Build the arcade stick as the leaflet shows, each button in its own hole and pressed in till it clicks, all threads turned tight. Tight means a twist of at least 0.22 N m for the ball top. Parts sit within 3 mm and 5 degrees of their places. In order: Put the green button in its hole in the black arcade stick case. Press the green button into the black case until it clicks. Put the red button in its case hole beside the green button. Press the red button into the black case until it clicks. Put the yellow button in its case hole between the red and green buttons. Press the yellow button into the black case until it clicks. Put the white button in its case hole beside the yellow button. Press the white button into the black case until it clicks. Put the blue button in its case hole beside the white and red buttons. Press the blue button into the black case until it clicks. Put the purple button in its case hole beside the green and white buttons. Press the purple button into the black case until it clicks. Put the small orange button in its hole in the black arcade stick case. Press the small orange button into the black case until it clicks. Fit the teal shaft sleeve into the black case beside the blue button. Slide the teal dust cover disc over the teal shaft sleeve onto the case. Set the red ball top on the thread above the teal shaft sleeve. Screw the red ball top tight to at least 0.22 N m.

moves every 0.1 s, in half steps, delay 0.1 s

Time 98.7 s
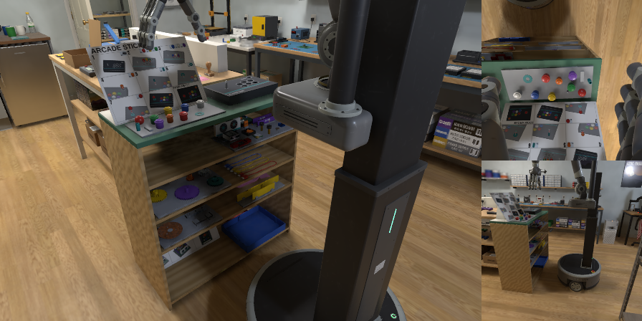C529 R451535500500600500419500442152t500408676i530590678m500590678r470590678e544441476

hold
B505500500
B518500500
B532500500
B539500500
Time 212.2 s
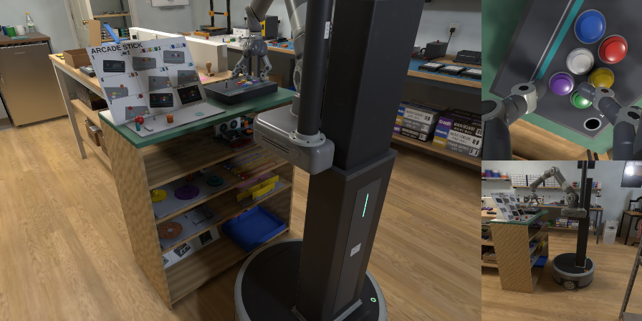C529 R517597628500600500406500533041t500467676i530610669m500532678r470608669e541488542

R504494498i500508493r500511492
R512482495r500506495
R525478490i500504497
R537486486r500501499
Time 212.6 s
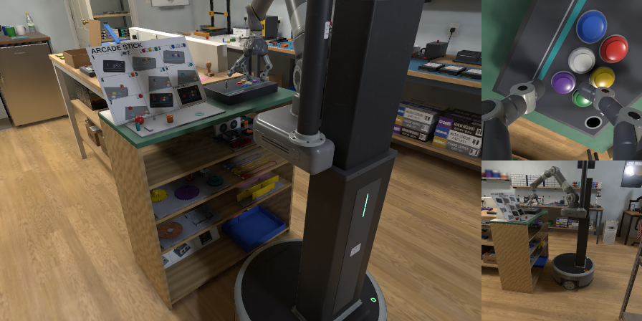C529 R518596628500600500406500533043t500466676i530622659m500532678r470623658e542487541

R533500488
R516512493
R504518500
R500522500
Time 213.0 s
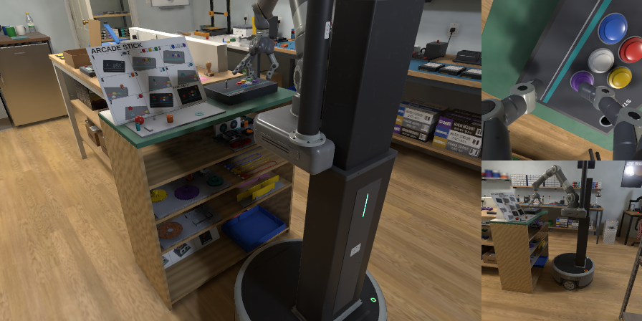C529 R524595626500600500406500533043t500466676i530625657m500532678r470624657e544485538

R502524500
hold
R504520498
Rm500503503
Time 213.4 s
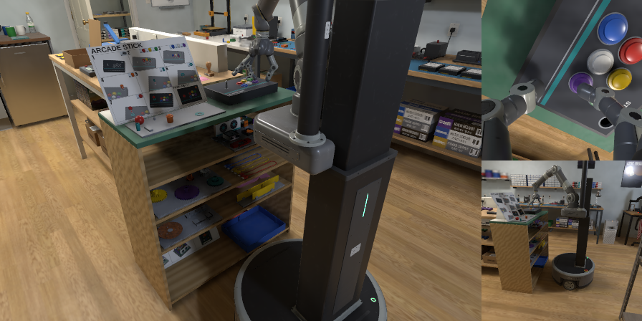C529 R523596626498600501406498533041t500466676i530625657m500530676r470624657e545485539

hold
R498504494t500503500m500499503
R489480483m500499502
R468464462498502496500m500498500
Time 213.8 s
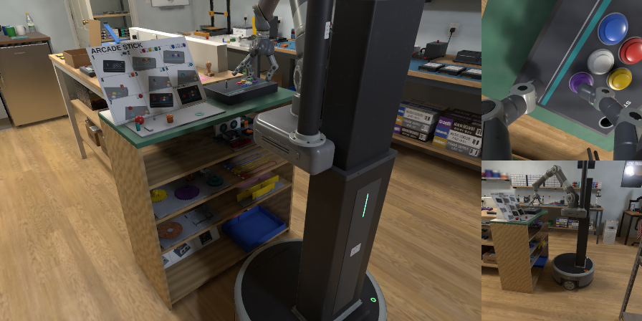C529 R524596626498600501406498533041t500466676i530625657m500531677r470624657e545485538

R446460440t500510498i500497503m500488496r500495504
R432472428500502498500t500501500i500500499m500499500r500501500
R429482425498504498500t500499500i500501499
R429486423498504500500i500502498
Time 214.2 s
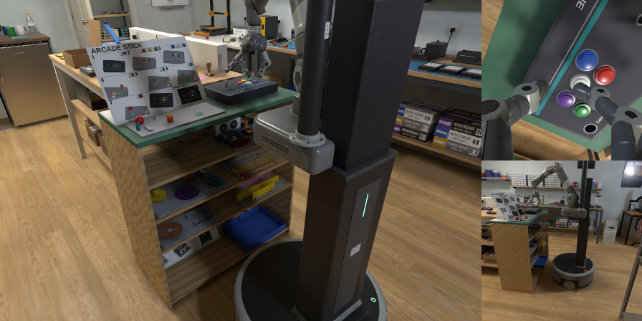C529 R513589614500600501406500535028t500472675i530623659m500524676r470622659e542478528

R429488421500504500500
R429492421500504500500
R429496423498504500500
R429498423498504500500
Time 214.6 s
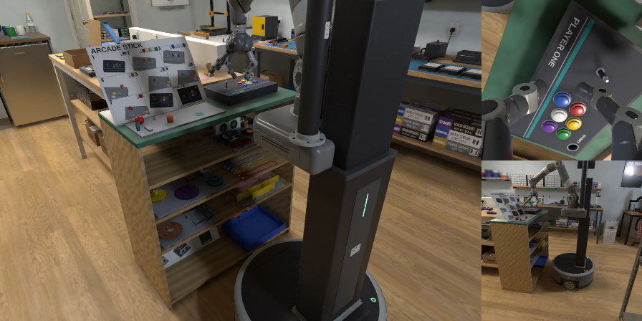C529 R497586597500600501407500538036t500469675i530625657m500528678r470625657e538473518

R429498423498504500500
R429498421498504500500
R427500423500504500500
R429504423500506502500
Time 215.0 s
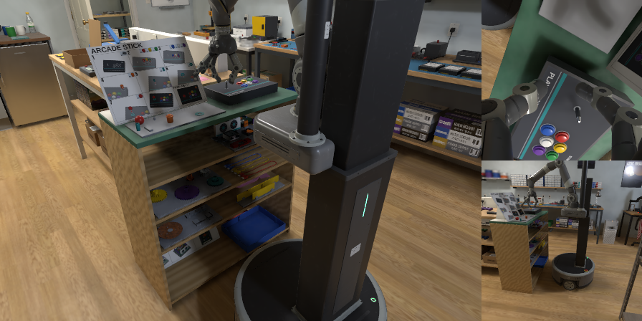C529 R481586580501600500409500541036t500469675i530625657m500528678r470625657e535471511

R429504421498506502500
R429506421498504500500
R429508423500504500500
R429510423500504502500
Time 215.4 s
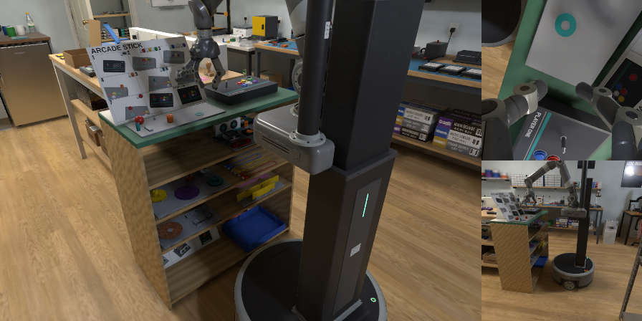C529 R465587562501600500411500545036t500469675i530625657m500528678r470625657e530470506

R429512421500504502500
R431516423500504500500
R431520423
R432522428500502502500
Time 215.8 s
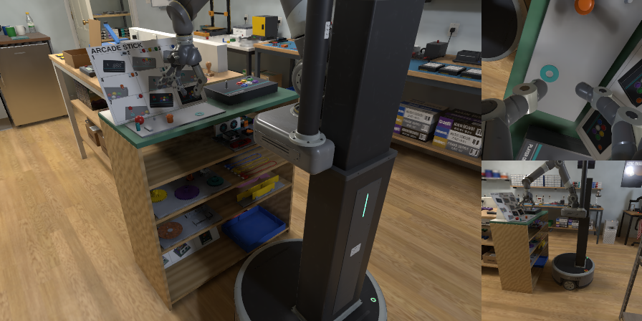C529 R449590545501600500412500548036t500469675i530625657m500528678r470625657e524472504

R440524434500502502500
R451524447e468516504
R464524462
R479516479
